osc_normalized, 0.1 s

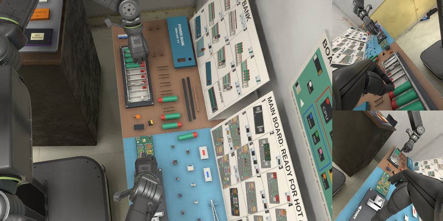R 408 -100 935, 0 0 -100, 9 100 0, 81, tips 13 -10 103, 18 89 104, 3 90 105, -11 90 102, -24 88 86. L 441 315 914, 0 0 -100, -12 99 0, 0, tips 12 -32 105, 15 -40 105, 5 -37 57, -8 -35 51, -18 -34 46. Base. Camera 417 -417 2140, 7 39 -92, 99 -16 1

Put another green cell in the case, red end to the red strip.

[0.000, 0.000, 0.000, 0.000, 0.000, 0.000, -1.00, 0.000, 0.000, 0.000, 0.000, 0.000, 0.000, 0.000, 0.000, 0.000, 0.000, 0.000, 0.000, 0.000, 0.000, 0.000, 0.020, -0.036, 0.002, 0.004, 0.002, 0.222, 0.74, 0.000, 0.040, 0.001, -0.006, -0.043, 0.000, 0.000, 0.000, 0.013, 0.000, 0.007, 0.001, -0.006, 0.000, 0.007, 0.000, 0.000, 0.000]
